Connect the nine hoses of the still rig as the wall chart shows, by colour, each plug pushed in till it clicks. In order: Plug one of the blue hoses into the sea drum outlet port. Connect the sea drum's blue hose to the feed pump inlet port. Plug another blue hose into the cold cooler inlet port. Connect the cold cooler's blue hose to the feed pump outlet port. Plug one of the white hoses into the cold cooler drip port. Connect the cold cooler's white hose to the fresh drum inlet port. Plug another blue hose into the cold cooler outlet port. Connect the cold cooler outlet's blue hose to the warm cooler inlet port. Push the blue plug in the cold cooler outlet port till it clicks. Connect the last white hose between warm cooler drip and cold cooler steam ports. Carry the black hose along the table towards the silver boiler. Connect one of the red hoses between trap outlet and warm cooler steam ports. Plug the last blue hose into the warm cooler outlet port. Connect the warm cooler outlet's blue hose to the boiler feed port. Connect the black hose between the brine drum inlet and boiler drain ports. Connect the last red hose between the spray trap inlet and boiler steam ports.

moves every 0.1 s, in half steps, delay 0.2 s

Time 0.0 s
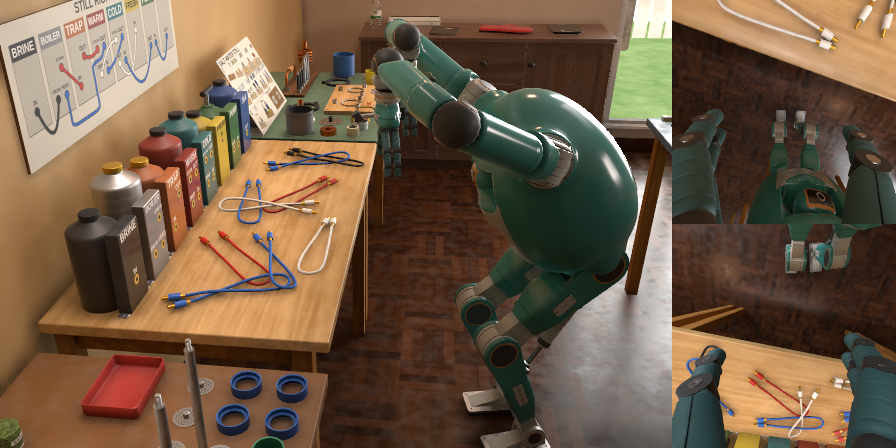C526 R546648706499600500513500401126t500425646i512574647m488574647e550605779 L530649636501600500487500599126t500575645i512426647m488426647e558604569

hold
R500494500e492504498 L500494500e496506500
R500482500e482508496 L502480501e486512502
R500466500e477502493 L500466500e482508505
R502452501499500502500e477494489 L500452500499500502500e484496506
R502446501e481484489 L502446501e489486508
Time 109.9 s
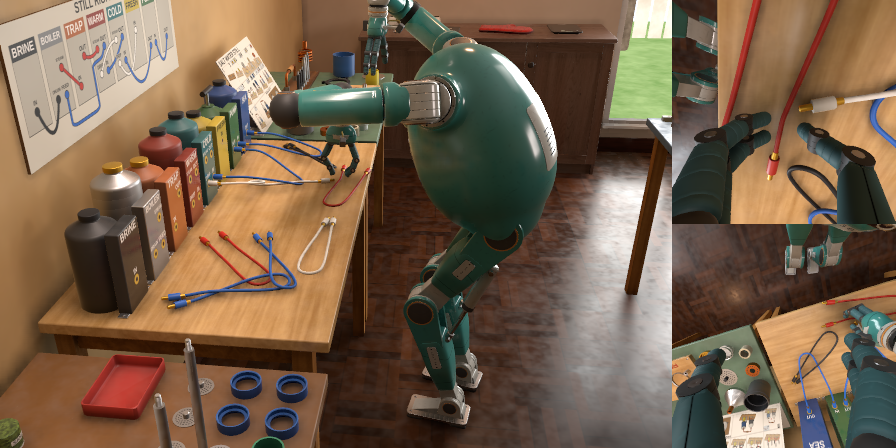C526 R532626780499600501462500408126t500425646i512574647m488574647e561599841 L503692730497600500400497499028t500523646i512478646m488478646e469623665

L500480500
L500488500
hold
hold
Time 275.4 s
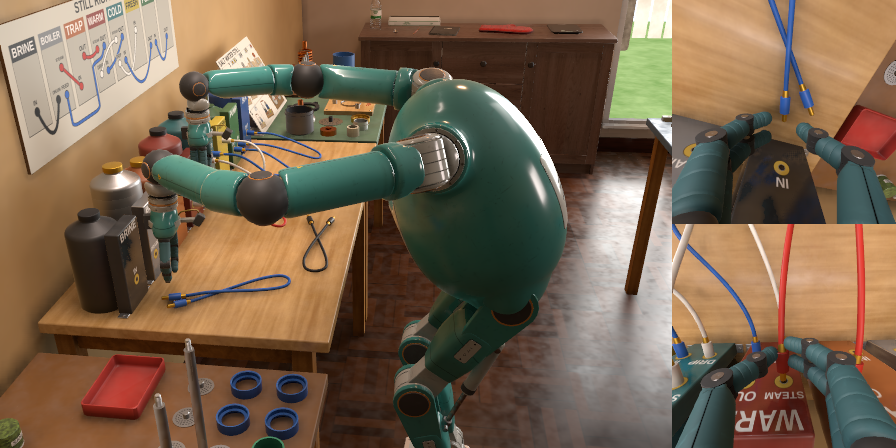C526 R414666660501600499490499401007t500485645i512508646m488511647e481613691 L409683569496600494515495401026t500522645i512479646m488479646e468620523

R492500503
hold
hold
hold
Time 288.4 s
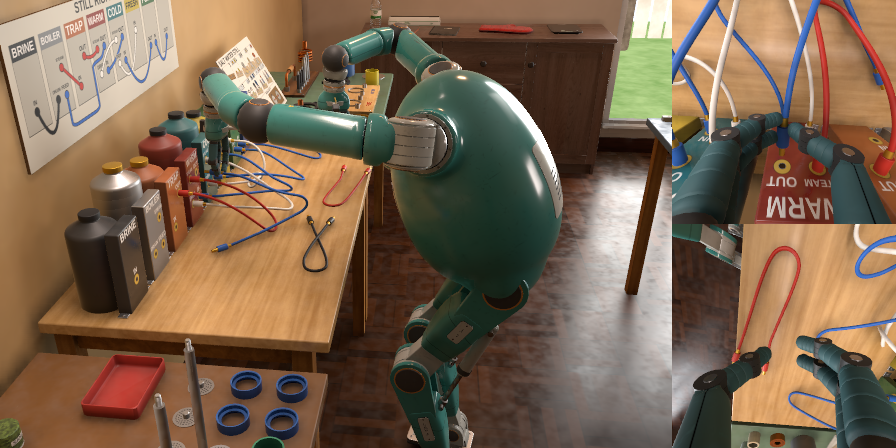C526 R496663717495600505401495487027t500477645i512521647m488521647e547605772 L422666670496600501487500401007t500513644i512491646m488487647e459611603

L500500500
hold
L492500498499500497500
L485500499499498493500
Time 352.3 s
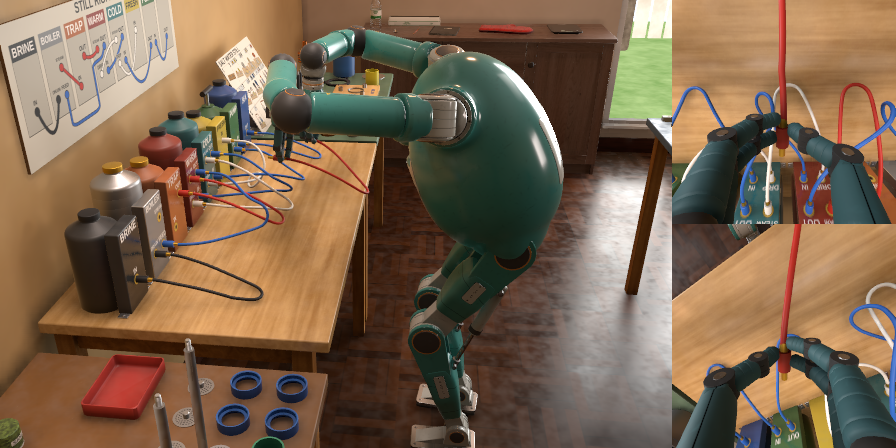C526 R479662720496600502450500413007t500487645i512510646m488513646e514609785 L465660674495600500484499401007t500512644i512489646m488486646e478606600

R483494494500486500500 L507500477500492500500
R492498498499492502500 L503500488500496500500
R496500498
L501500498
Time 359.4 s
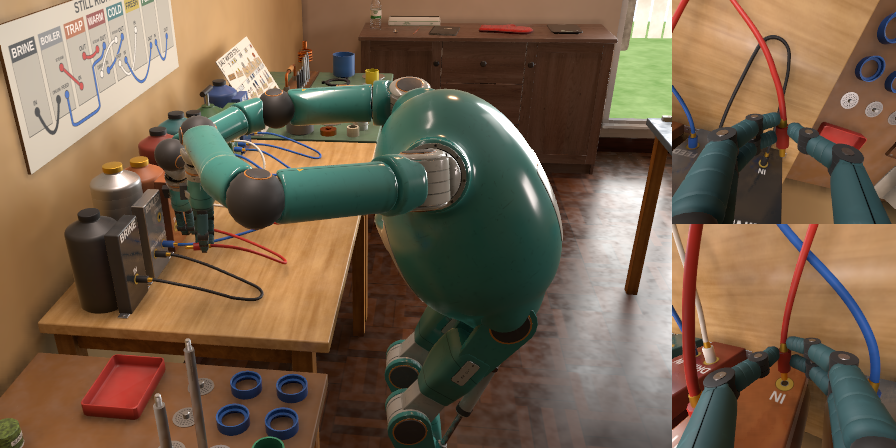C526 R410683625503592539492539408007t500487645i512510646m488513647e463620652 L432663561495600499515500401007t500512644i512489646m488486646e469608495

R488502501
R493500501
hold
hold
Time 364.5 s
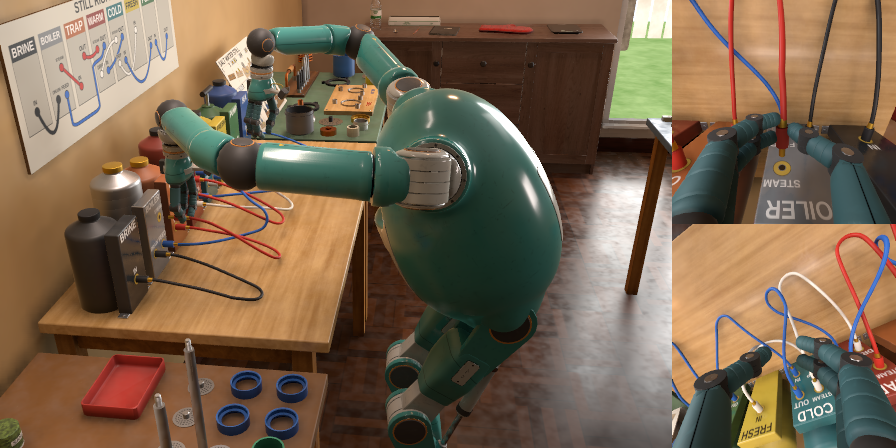C526 R451646690496600503446500416026t500478646i512521647m488521646e516597726 L412667603498600501484501401007t500512644i512489646m488486646e457612542

L499500502
L493500501498500499500
L486500502499500497500
L481502502499498497500
L479500503
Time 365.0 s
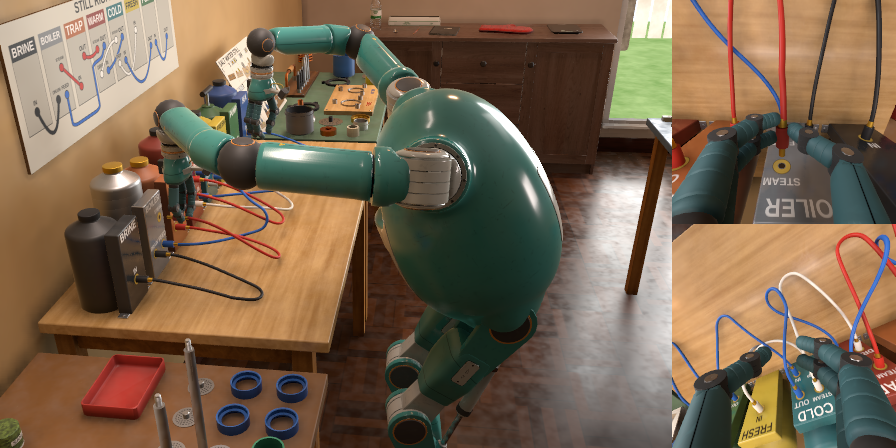C526 R451646690496600503446500416026t500478646i512521647m488521646e516597726 L411667603499600500484500401007t500512644i512489646m488486646e457612544

L481500502498500499500
L484500501
L486500502
L488498503
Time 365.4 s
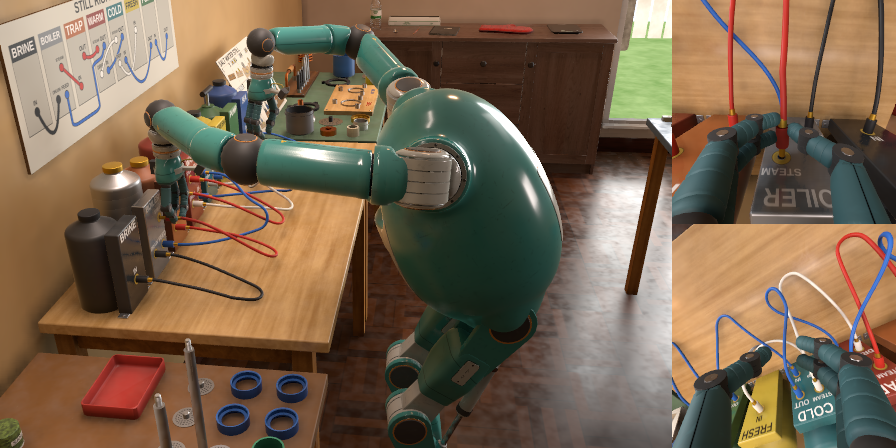C526 R451646690496600503446500416026t500478646i512521647m488521646e516597726 L407667604500600499485500401007t500512644i512489646m488486646e458612550

hold
hold
hold
L491502500502500505500t500474485i500522489m500522490
L488500501502498510500t500471482i500525487m500525488
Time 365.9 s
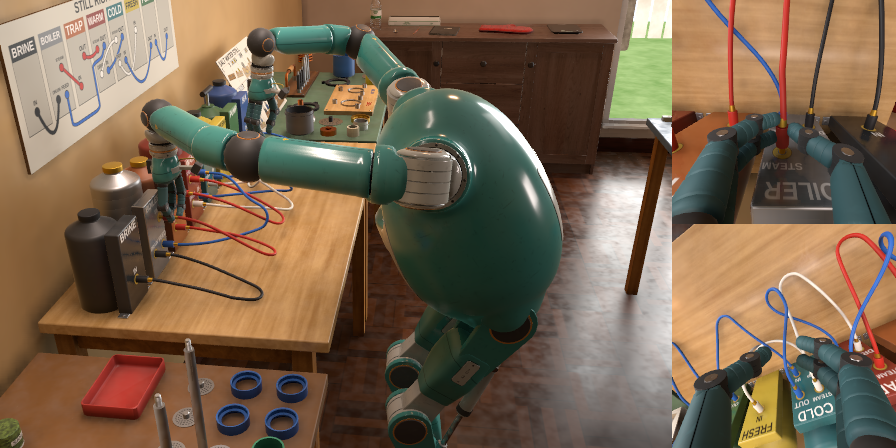C526 R451646689496600503446500416026t500478646i512521647m488521646e516597726 L406667604501600499485499401007t500512644i512489646m488486646e459612552

L487500500501498512500t500470481
L486500502501500512500i500525487
L482498500m500525487
L479498501
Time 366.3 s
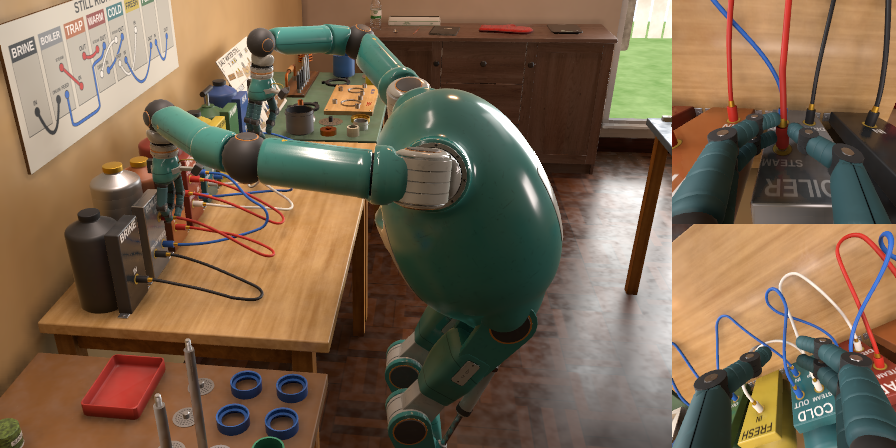C526 R451646689496600503446500416026t500478646i512521647m488521646e516597726 L404667604494600500485499401007t500511644i512489646m488486646e458612549

L475498501
L477498502
hold
L479500501502498505500
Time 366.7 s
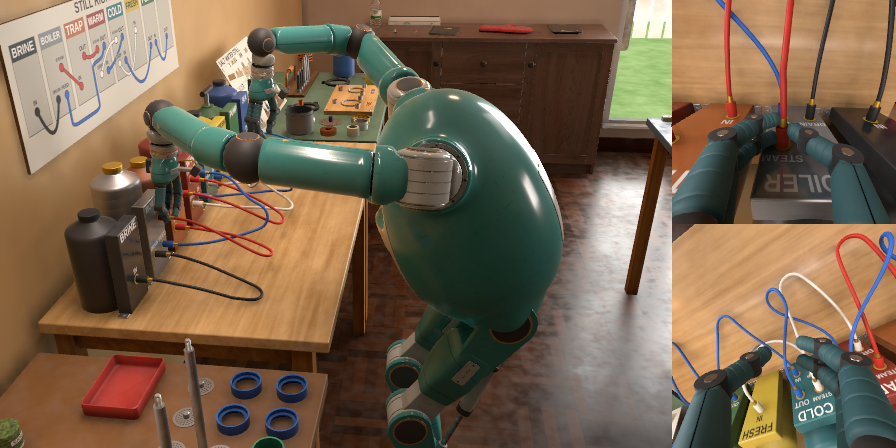C526 R451646689496600503446500416026t500478646i512521647m488521646e516597726 L403667604494600500485499401007t500511644i512489646m488486646e459612552

hold
hold
L489500499t500473484i500522489m500523489
L498500499t500487493i500510495m500511495
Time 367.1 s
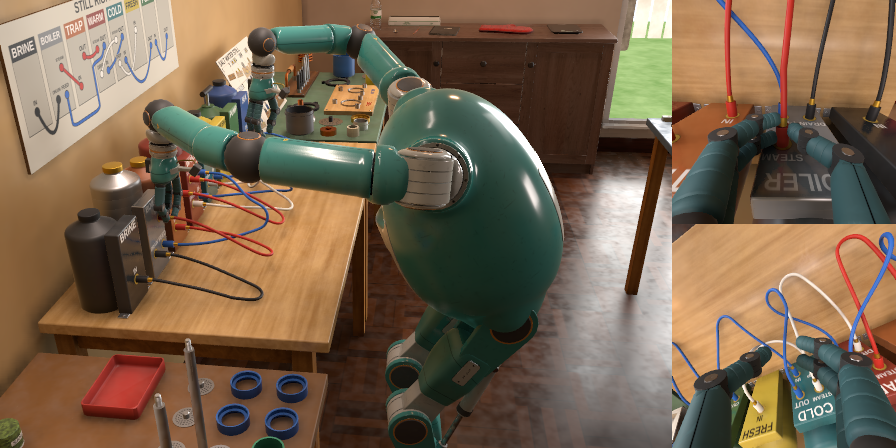C526 R451646689496600503446500416026t500478646i512521647m488521646e516597726 L403667604494600500485499401007t500512644i512489646m488486646e459612552

L498500499t500504500i500495500m500498500
L498500499t500511502i500490501m500493501
Lt500511502i500489501m500492501
Lt500510502m500493501
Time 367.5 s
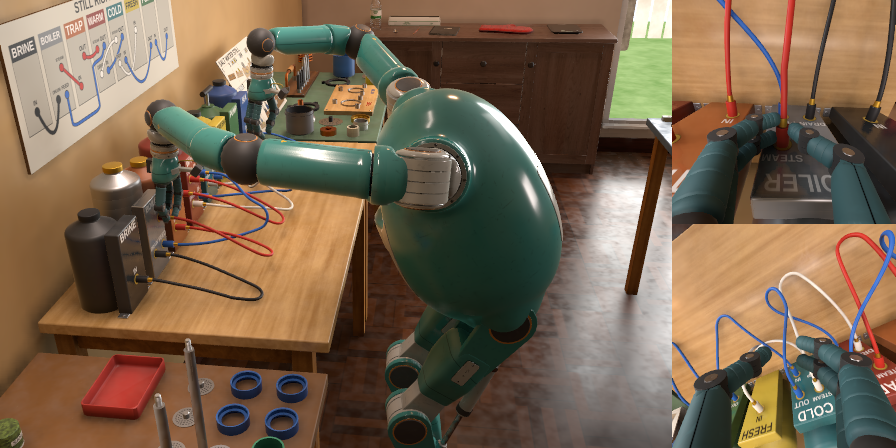C526 R450646690496600503446500416026t500478646i512521647m488521646e516597726 L403667604492600500485499401011t500514644i512487646m488485646e458612549

Lt500503500i500497500m500497500
hold
L500498500t500503500i500496500m500497500
L502484501t500512500i500488500m500488500
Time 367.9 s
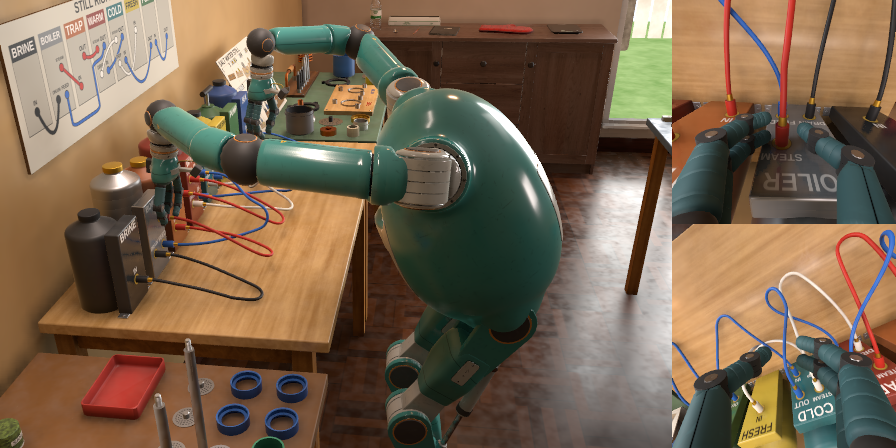C526 R450646690496600503446500416026t500478646i512521647m488521646e516597726 L403667604492600501486499401028t500523646i512478647m488478647e458612549

L507466499t500513500i500486500m500487500
L527442491501498498500e499466470
L550428480i500495500e500452445
L572434466500504500500t500502500
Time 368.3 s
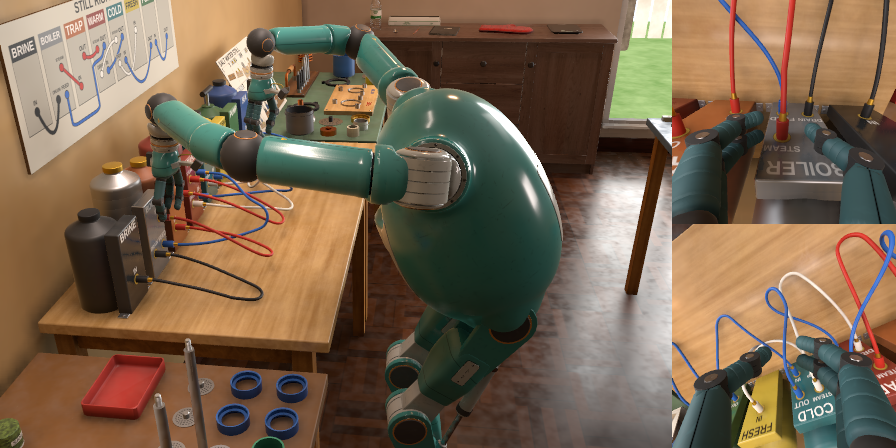C526 R450646690496600503446500416026t500478646i512521647m488521646e516597726 L406659603492600501486500401051t500535646i512466647m488467647e458608546

L588446452500508500500
L598464441501510498500
L600472437499512497500
L601476436499512497500
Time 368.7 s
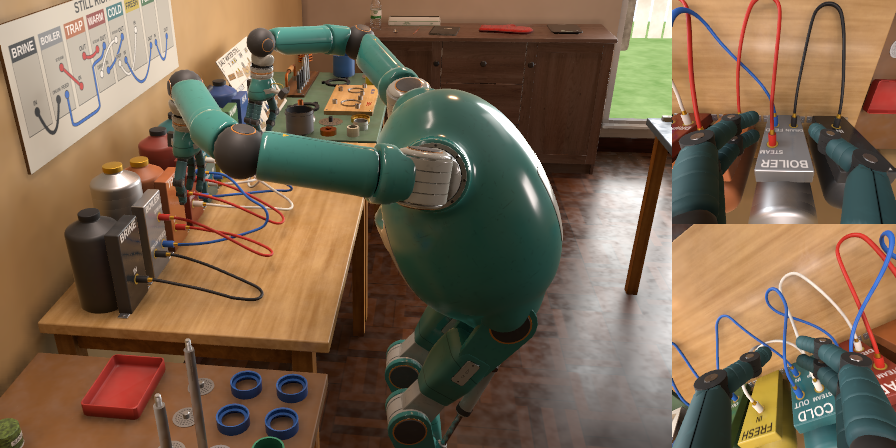C526 R451646690496600503446500416026t500478646i512521647m488521646e516597726 L424647594491600502481500402054t500536646i512465647m488465647e459601525

L598480437499512497500e527482417
L584484447499512497500
L564488460499508497500
L544494473499506497500
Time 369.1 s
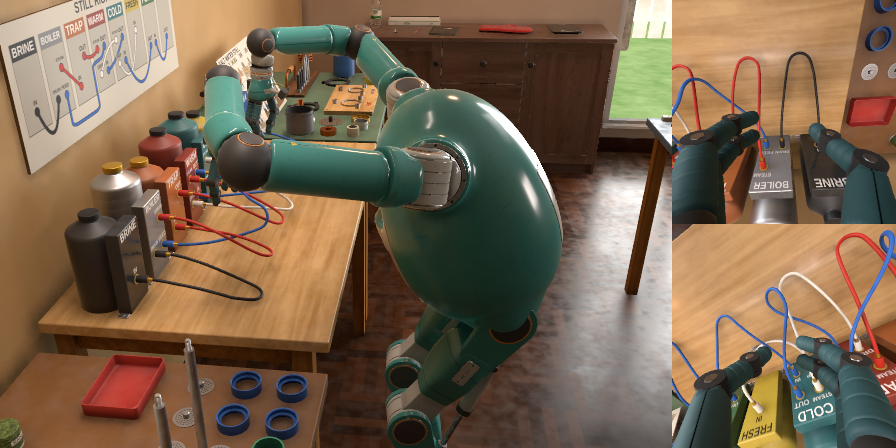C526 R451646689496600503446500416026t500478646i512521647m488521646e516597726 L444642580491600502472499404054t500536646i512465647m488465647e465597507

L528496483
L514496489501502498500
L506498496
hold
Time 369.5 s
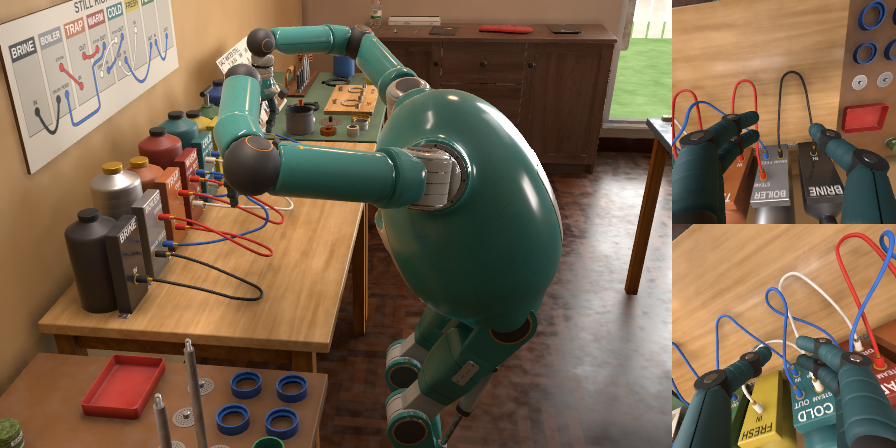C526 R451646690496600503446500416026t500478646i512521647m488521646e516597726 L451641576492600502470499405054t500536646i512465647m488465647e467597503

hold
hold
hold
hold
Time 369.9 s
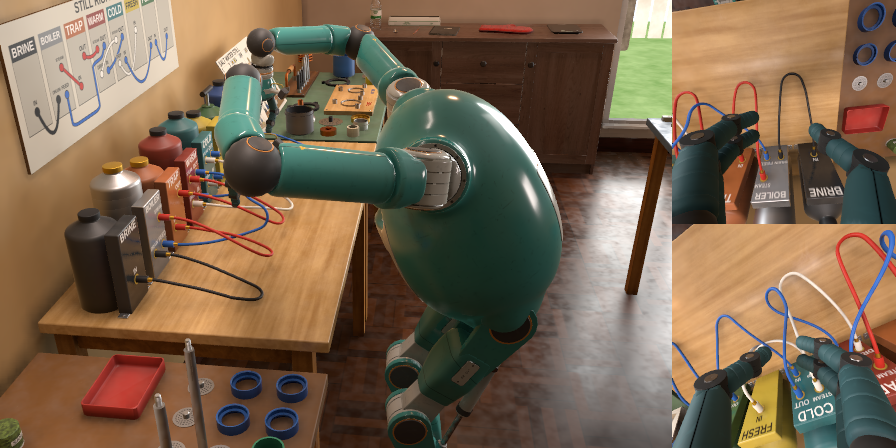C526 R450646690496600503446500416026t500478646i512521647m488521646e516597726 L452641576492600502469500405054t500536646i512465647m488465647e467597502

hold
hold
hold
hold
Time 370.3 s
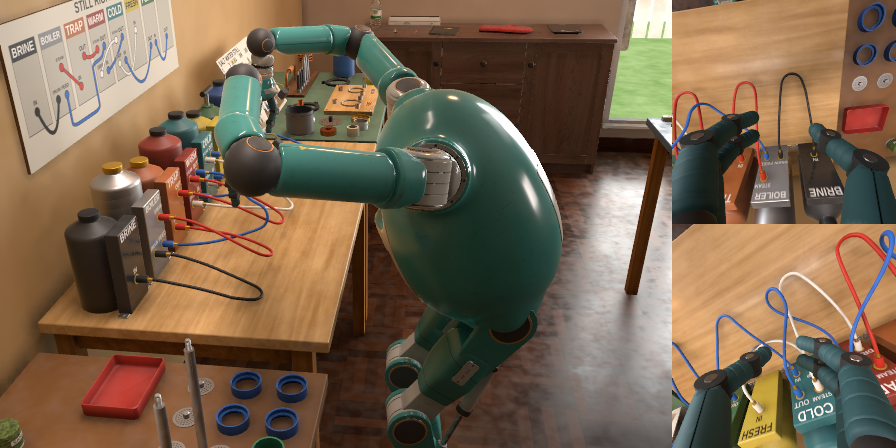C526 R451646690496600503446500416026t500478646i512521647m488521646e516597726 L452641576492600502469500405054t500536646i512465647m488465647e467597502

done
